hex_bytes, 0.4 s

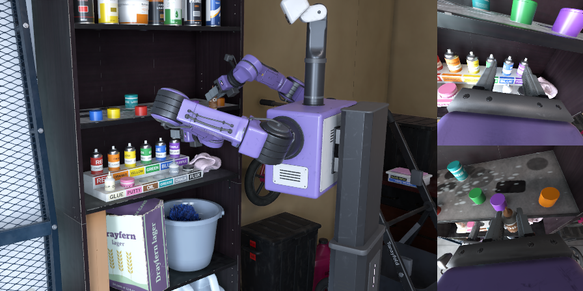R -22 218 1830, -62 54 57, 68 0 73, 29. L -138 349 1780, -59 12 80, 81 0 59, 55. Base. Camera 1422, 0 22 98, 100 0 0

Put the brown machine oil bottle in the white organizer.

4F362FA498D7880783FF3B235A95D580E7D97F36A0800800800
